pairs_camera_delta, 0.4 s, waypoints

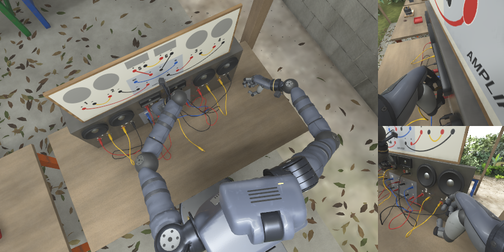R 305 -194 1256, -57 37 73, -62 -78 -9, 12, tips 18 28 106, 17 66 108, 6 43 74, -10 40 66, -21 39 60. L -156 -112 1206, -10 -21 97, 81 -58 -4, 0, tips 15 -38 105, 18 -59 109, 6 -45 62, -10 -44 56, -23 -42 51. Base. Camera 1355, 0 -29 -96

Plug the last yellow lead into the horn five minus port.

R: position x=-1 y=-1 z=+2 rotation rx=-0.1 ry=+0.1 rz=+0.0 grip=+1 thumb thumb_x=+1 thumb_y=-1 thumb_z=+1 index index_x=+0 index_y=+0 index_z=+0 middle middle_x=+0 middle_y=+0 middle_z=+0 ring ring_x=+0 ring_y=+0 ring_z=+0 little little_x=+0 little_y=+1 little_z=+0 | L: position x=+0 y=+2 z=-2 rotation rx=+0.0 ry=+0.5 rz=+1.8 thumb thumb_x=+0 thumb_y=+2 thumb_z=+0 index index_x=+0 index_y=-1 index_z=+0 middle middle_x=+0 middle_y=+0 middle_z=-1 ring ring_x=+0 ring_y=+0 ring_z=-1 little little_x=+1 little_y=+0 little_z=+0 | base forward=+0 left=+0 turn_left=+0.0
